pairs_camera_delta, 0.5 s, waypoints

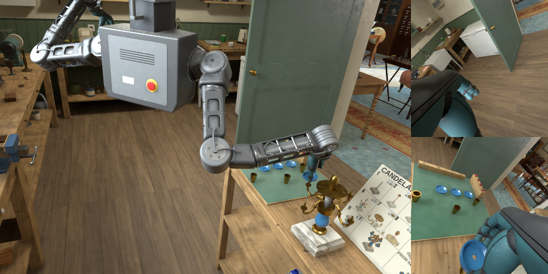R 398 142 1156, -5 90 42, 37 -38 85, 48, tips 15 15 125, 24 77 125, 6 77 125, -10 42 56. L -515 -535 1599, -6 89 46, -43 39 -81, 96, tips 15 12 123, 21 -106 124, 4 -106 125, -13 -107 122. Base. Camera 861, 6 -89 -46

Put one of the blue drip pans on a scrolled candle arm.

R: position x=+1 y=+9 z=+4 grip=-15 thumb thumb_x=+1 thumb_y=+11 thumb_z=-1 index index_x=+0 index_y=-7 index_z=-1 middle middle_x=+0 middle_y=-5 middle_z=-1 ring ring_x=+0 ring_y=-1 ring_z=+0 | L: position x=+0 y=+0 z=+0 | base forward=+0 left=+0 turn_left=+0.0
